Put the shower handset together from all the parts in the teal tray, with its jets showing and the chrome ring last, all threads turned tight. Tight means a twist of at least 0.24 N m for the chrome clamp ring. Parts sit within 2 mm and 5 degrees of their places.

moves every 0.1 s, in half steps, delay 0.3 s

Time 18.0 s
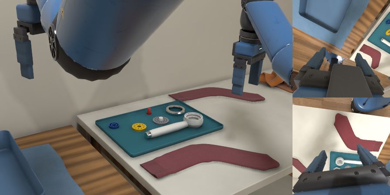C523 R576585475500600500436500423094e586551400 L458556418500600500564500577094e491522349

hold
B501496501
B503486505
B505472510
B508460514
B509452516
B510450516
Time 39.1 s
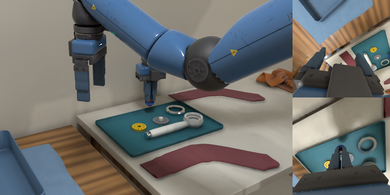C523 R512620534500600500593500537010e577566487 L475578443500600500521500598094e535544398

R583498457
R583500457
R579502456
R569504462
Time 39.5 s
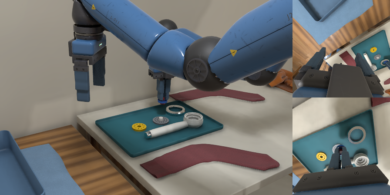C523 R524616527500600500593500537010e588573480 L475578443500600500521500598094e535544398

R559506469
R543512478
R526516486
R512510495
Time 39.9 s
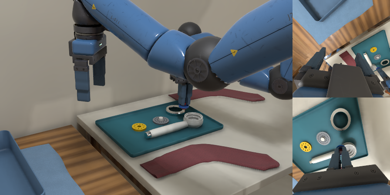C523 R541616517500600500593500537010e602578469 L475577443500600500521500598094e535544398

R502504499
hold
hold
R500516498
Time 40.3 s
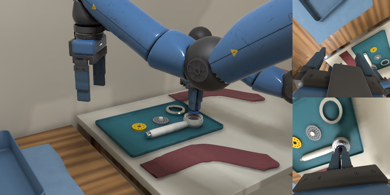C523 R548619514500600500593500537010e608579465 L475577443500600500521500598094e535544398

R500532498
R502538500
R502534500
R500522500
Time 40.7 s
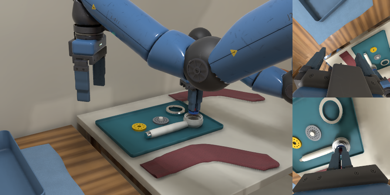C523 R548620514500600500593500537010e609579465 L475577443500600500521500598094e535544398

hold
hold
R500502500500500500510
R500502500500500500507
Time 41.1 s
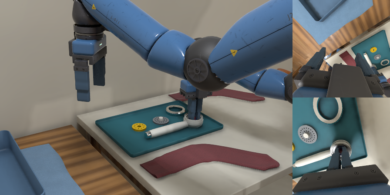C523 R548627514500600500593500537010e610579464 L475578443500600500521500598094e535544398

hold
hold
R500498500
R500494500
R500490500
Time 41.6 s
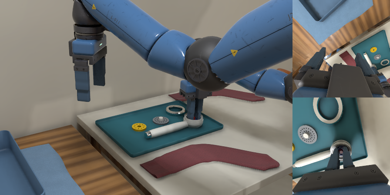C523 R548628514500600500593500537020e610579464 L475577443500600500521500598094e535544398

R500484500
R498480500500500500540
R484478496500500500540
R467478494500500500540
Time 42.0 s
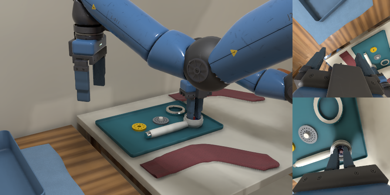C523 R548627514500600500593500537017e610579464 L475577443500600500521500598094e535544398

R443484490500500500540
R425492488500500500536
R411498486
R405500485
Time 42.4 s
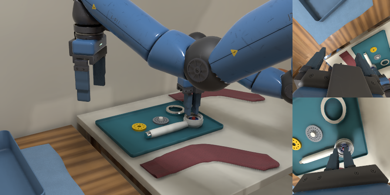C523 R544622513500600500593500537025e607579466 L475577443500600500521500598094e535544398

R403498484
R405498483
R415500485
R429504488
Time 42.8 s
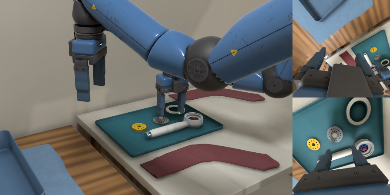C523 R526621510500600500593500537061e594576471 L475577443500600500521500598094e535544398

R449510491
R468514494
R486510497
hold
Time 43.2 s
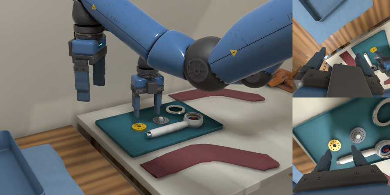C523 R507622507501600500593499537061e579571475 L475578443500600500521500598094e535544398

R500498500
hold
R500502500
R500518500
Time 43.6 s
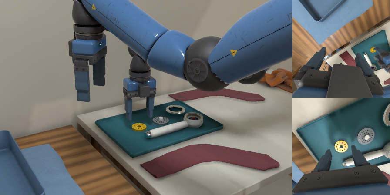C523 R502624506500600500593500537061e576569476 L475577443500600500521500598094e535544398

R500532500
R502538500
R502534500
R500520500
R500508500
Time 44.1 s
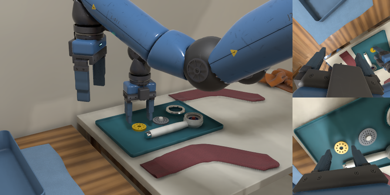C523 R502628506500600500593500537061e576569476 L475577443500600500521500598094e535544398

hold
hold
R500498500500500500460
R500498500500500500460
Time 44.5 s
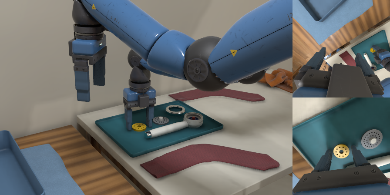C523 R502633506500600500593500537061e576569476 L475577443500600500521500598094e535544398

R500498500500500500460
hold
R500500498500500500460
R500500498500500500490
R500498500500500500490
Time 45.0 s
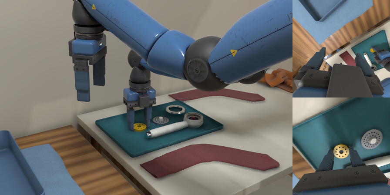C523 R502633507500600500593500537047e576569476 L475577443500600500521500598094e535544398

R502492500500500500490
R500480500
R500462500
R502448500
R516452502
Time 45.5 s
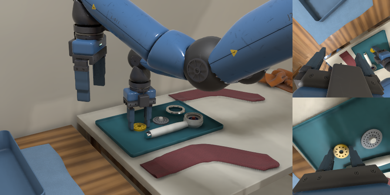C523 R502632506500600500593500537046e576569476 L475578443500600500521500598094e535544398

R534462504
R557476510
R579488513
R593496515
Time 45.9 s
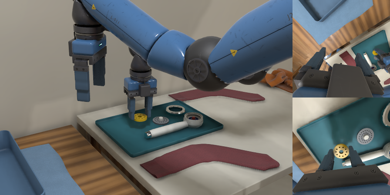C523 R504623507500600500593500537046e577570475 L475578443500600500521500598094e535544398

R597500516
R597500516
R595500515
R585504515
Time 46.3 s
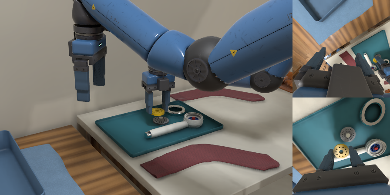C523 R519619509499600500593500537046e590575473 L475578443500600500521500598094e535544398

R571506512
R549512508
R532516506
R516510502
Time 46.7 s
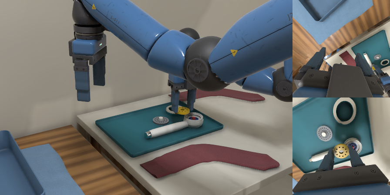C523 R540620512499600500593501537046e604578467 L475577443500600500521500598094e535544398

hold
hold
hold
R500510502
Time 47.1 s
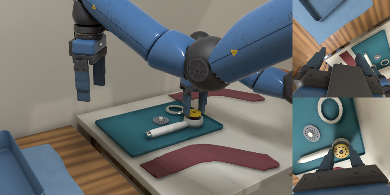C523 R548622513500600500593500537046e609579464 L475577443500600500521500598094e535544398

R500520502
R500516500
R500508500500500500510
R500502500500500500509
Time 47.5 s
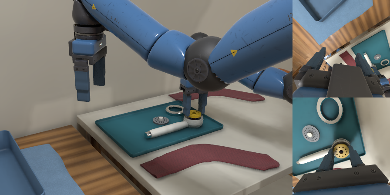C523 R548624514500600500593500537046e609579464 L475577443500600500521500598094e535544398

hold
hold
hold
hold
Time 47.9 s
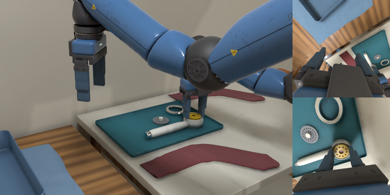C523 R548625514500600500593500537053e609579464 L475577443500600500521500598094e535544398

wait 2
R500492500
R496486499500500500473
R481482503
R461482509
R437488513
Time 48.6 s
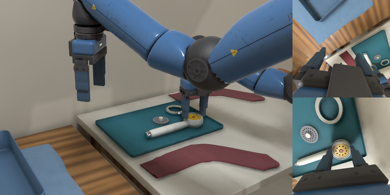C523 R548625514500600500593500537055e609579464 L475577443500600500521500598094e535544398

R418494517
R413500518
R422504516
R444510511
